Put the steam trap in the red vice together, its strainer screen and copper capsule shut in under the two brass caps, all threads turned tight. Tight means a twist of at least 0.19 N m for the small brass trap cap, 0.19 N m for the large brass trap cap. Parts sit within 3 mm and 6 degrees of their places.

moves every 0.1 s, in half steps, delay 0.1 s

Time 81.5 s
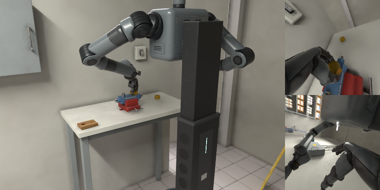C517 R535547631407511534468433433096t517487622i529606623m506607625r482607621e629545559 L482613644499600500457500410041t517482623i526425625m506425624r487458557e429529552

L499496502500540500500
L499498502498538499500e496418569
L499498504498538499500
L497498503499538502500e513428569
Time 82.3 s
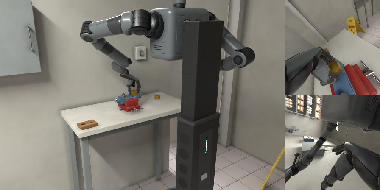C517 R536547631407511534468433433096t517487622i529606623m506607625r482607621e629545559 L482613644499600501413500451041t518482623i526425625m506425624r487458556e430515569

L499498504500544500500
L499498504499566502500
L500498504499594502500
L501498503500608500500
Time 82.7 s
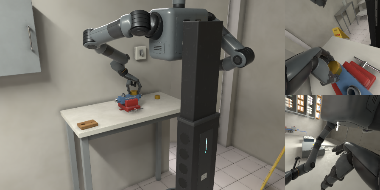C517 R535547631407511534468433433096t517487622i529606623m506607625r482607621e629545559 L482613644500600501401500485041t518482623i526424625m506424624r487458556e433520572

L501498503500612500500e564512581
L503498503500612500500
L504498501499610502500e570500569
L504498500501612503500
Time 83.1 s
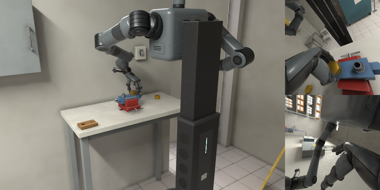C517 R535547631407511534468433433096t517487622i529606623m506607625r482607621e629545559 L482613645501600501422501563041t518482623i526424625m506424624r487458556e446525588

L504498500502610501500t502464489r500499500e555490548
L504498500500596500500
L503498499501578503500
L503498499501548503500
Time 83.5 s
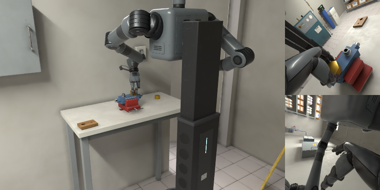C517 R535547631407511534468433433096t517487622i529606623m506607625r482607621e629545559 L482613645501600500490500600041t519482623i526424625m506425624r486457556e457523598

L503498499500520500500
Lt498464489m500517495
hold
Lt496464489
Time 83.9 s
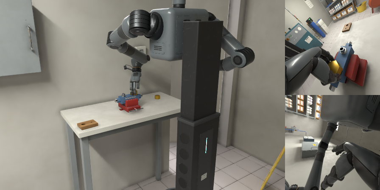C517 R536547631407511534468433433096t517487622i529606623m506607625r482607621e629545559 L482613645501600499511501599041t521482624i526424625m506426624r486457556e459523599

hold
L501496498
L501496498502504501500
Lt495464488
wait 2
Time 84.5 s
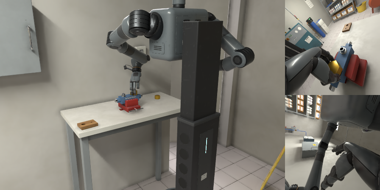C517 R535547631407511534468433433096t517487622i529606623m506607625r482607621e629545559 L482613645501600499510501599041t520482624i526424625m506425625r486457556e459523599

L501496498502510501500
L499496497502516501500
L499496497502518501500
L498496499502516501500
L496496499t498466489i499518496m500515495
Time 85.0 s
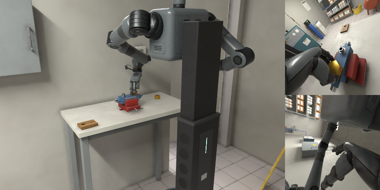C517 R536547631407511534468433433096t517487622i529606623m506607625r482607621e629545559 L483613645501600499517501598040t517482623i526424625m506427625r486457556e459522599

L496496499502506501500t498467490i499518496m500514495
hold
Lt498469491i499517496m500513496
Lt498470491i499517496m500512496
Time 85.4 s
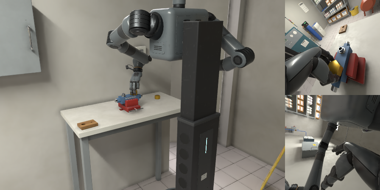C517 R536547631407511534468433433096t517487622i529606623m506607625r482607621e629545559 L483613645501600500521500598040t517482623i526424625m506427625r486457556e459522599

hold
Le493516489
Lt498477495i500512498m500509498e493526485
Lt499492499i500504499m500503499
Lt500501500i500499500m500499500
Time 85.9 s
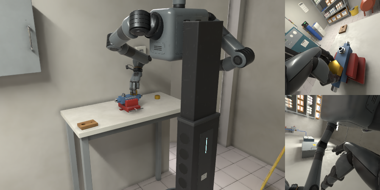C517 R536547631407511534468433433096t517487622i529606623m506607625r482607621e629545559 L483613644501600500521500598040t517482623i526424625m506427625r486457556e459525598

L496496500500506500500t500501500i500499500m500499500
L496494500t500501500i500498500m500498500e499488504
L497482501499498502500t500501500i500498500m500498500
L500470500499486502500t501505499i501495500m500494499r500501502
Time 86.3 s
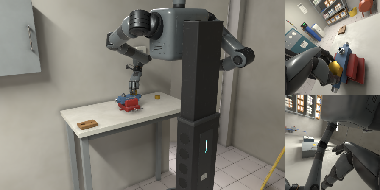C517 R536547631407511534468433433096t517487622i529606623m506607625r482607621e629545559 L482612644501600500523500597046t516486624i526422625m506424625r486457556e458525598

L500474500498460499500t501508499i501492500m500490499r500501505
L499488502496436499500t501506500i501494500m500492500r500502506
L505496504494422500500t500502500i500498500m500496500r500502506
L508496507494416498500r500501505e483508487
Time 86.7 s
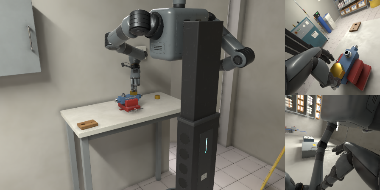C517 R536547631407511534468433433096t517487622i529606623m506607625r482607621e629545559 L482608645501600498487502599061t517493623i527415625m506415625r487459562e456524596

L511494511495414496500i500501500m500501500
L514494514495414496500r500500502
L517496517495414496500
L519496518496414494500r500500501
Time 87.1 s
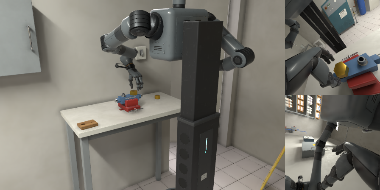C517 R536547631407511534468433433096t517487622i529606623m506607625r482607621e629545559 L486606647505600496429506570060t517492623i527415625m506415625r487460566e451526592

L524498522498414493500
L529500526500414494500
L534500528500414494500
L537502531500414494500e469506452
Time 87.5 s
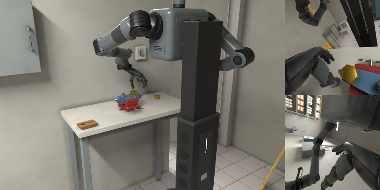C517 R535547631407511534468433433096t517487622i529606623m506607625r482607621e629545559 L492606654511599500401511503060t517492623i527415625m506415625r487460567e441531578

L541504534502418494500
L542506535504422495500
L544506536505432498500
L543506533505446498500
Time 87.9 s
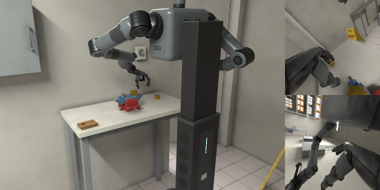C517 R535547631407511534468433433096t517487622i529606623m506607625r482607621e629545559 L501607662511599507416514447060t517492623i527415625m506416625r487460567e438530574

L542506531506454496500
L546510530506454496500
L558516539505448498500
L567522550507442498500
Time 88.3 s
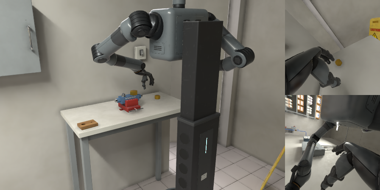C517 R535547631407511534468433433096t517487622i529606623m506607625r482607621e629545559 L509609669511599513437517424060t517492623i527415625m506416625r487460567e442538572

L567532555506444500500
L565542554506452502500
L551544540506466502500
L532542523504478501500
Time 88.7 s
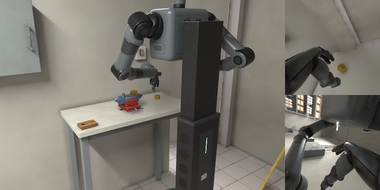C517 R536547631407511534468433433096t517487622i529606623m506607625r482607621e629545559 L524618681505598519473519406060t517492623i527415625m506416625r487460567e474564570

L514530507504488501500
hold
hold
hold
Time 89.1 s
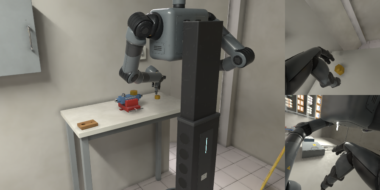C517 R535547631407511534468433433096t517487622i529606623m506607625r482607621e629545559 L526622682504598520478521405060t517492623i527415625m506416625r487460567e480566570

hold
hold
hold
L500502500
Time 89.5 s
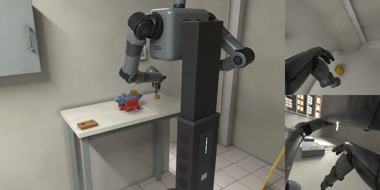C517 R536547631407511534468433433096t517487622i529606623m506607625r482607621e629545559 L526622682504598520478521405060t517492623i527415625m506416625r487460567e480566570

hold
hold
L503508516493500502500t500497501i500501500m500501500
L506520530486500503500t500494501i500505500m500505500e512472554
